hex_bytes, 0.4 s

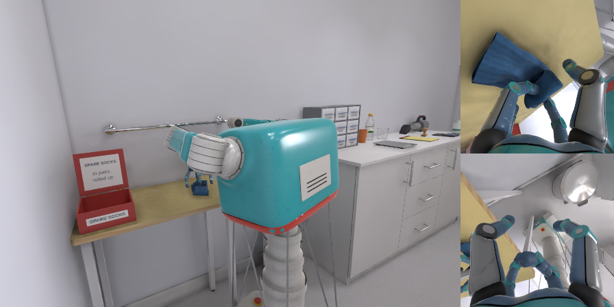R 21 322 1199, 0 100 0, 74 0 -67, 22, tips 0 -53 124, 41 0 123, 0 -17 79, -41 0 123. L -165 383 1056, 18 83 -53, 95 -1 32, 102, tips 0 58 123, 5 0 118, 0 -58 123, -12 0 122. Base. Camera 418, -1 22 98, 100 4 0

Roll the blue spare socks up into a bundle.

800800800800800800D2C8008008008008008008008008008008008008477F87D681C8847F02FD800800800800800800800800800800800800800800800
